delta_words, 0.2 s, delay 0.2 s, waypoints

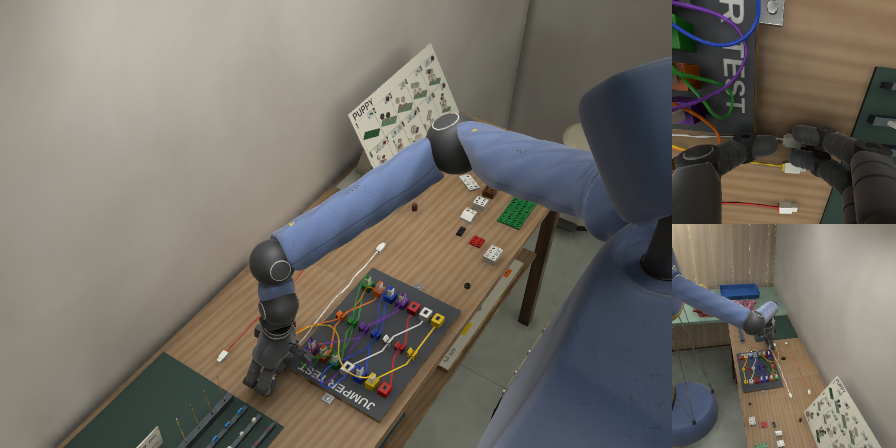R -152 1437 1009, -11 99 7, -53 0 -85, 14, tips 0 -18 159, 15 18 161, -15 17 161. Base. Camera 1445, -1 69 72, 100 1 0

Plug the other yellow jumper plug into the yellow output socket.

R right 3 up 1 near 20 tipnear 1 tipright 2 open 14t500495499i500506500m500509502 B500500500
